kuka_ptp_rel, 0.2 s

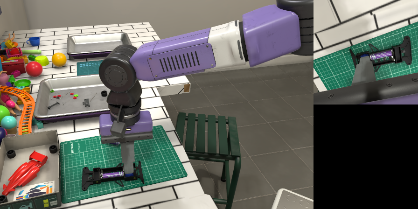R joints -83 75 103 61 -83 -71 67, 685 496 31, 0 0 -100, 75 66 0, 0. Torso joints 432. Camera 348 910 542, 45 -72 -53, -85 -53 0

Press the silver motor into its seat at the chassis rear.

PTP_REL {A1 -0.17, A2 0.02, A3 0.00, A4 0.26, A5 0.07, A6 -0.05, A7 -0.09}
